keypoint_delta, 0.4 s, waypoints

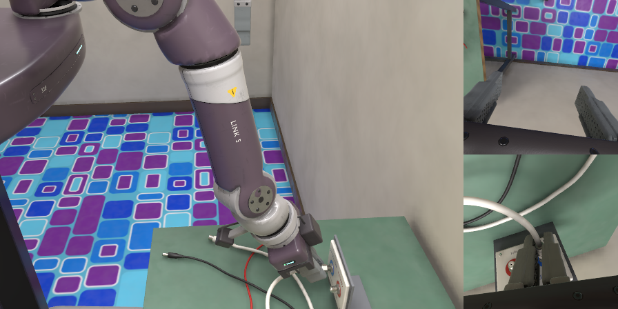R 123 550 500, 50 85 17, -5 -17 98, 11. L 18 291 884, 0 100 0, 2 0 100, 94. Base. Camera 1410, -1 55 83, 100 1 0

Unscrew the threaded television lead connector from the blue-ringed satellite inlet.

R501500535502491438502510429 L501500500 B500500500
